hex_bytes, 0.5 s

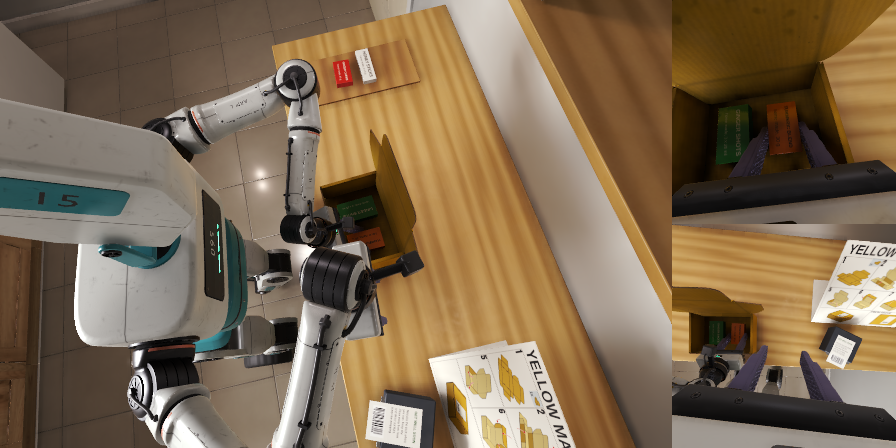R 18 676 86, 20 98 3, 14 0 -99, 60. L -6 969 277, 50 86 13, 26 0 -97, 54. Base. Camera 1852, -7 94 32, 100 8 0

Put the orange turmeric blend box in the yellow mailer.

80080080080080080087880E80680D8157F180B762800800800
